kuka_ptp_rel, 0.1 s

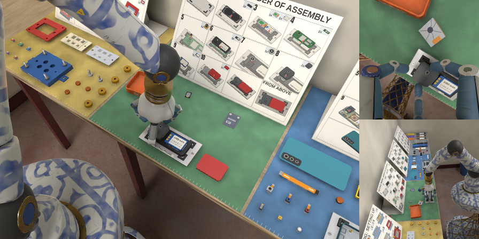R joints -41 36 -45 127 57 43 37, 414 61 35, -2 17 -98, 11 -98 -17, 50, tips 0 -31 134, 30 16 135, -30 16 135. Torso joints 538. Base. Camera 141 -272 647, 44 39 -81, 65 -76 -1

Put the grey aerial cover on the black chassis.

PTP_REL {A1 0.31, A2 0.35, A3 0.35, A4 -0.06, A5 0.45, A6 -0.16, A7 -0.40}
GRIP(34.9)
